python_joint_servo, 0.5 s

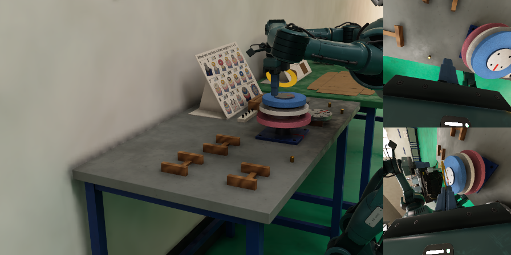R joints 83 49 -83 91 -35 70 0, 447 -89 236, -27 85 -46, 36 -35 -86, 0. L joints 110 53 -99 121 -76 90 68, 374 195 211, 0 0 -100, 0 -100 0, 0. Torso joints 421. Base. Camera -165 1730 620, 47 -83 -31, -88 -48 -3
right.servo_j([1.448, 0.857, -1.441, 1.596, -0.609, 1.216, 0.000])
right.gripper.move(0.000)
left.servo_j([1.926, 0.920, -1.727, 2.113, -1.320, 1.574, 1.180])
left.gripper.move(0.000)
torso.move(0.421)
base.move(0.000, 0.000, 0.000)

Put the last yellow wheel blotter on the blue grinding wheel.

right.servo_j([1.137, 0.932, -1.437, 1.896, -0.427, 0.689, -0.001])
left.servo_j([1.925, 0.919, -1.728, 2.113, -1.322, 1.574, 1.181])
left.gripper.move(0.001)
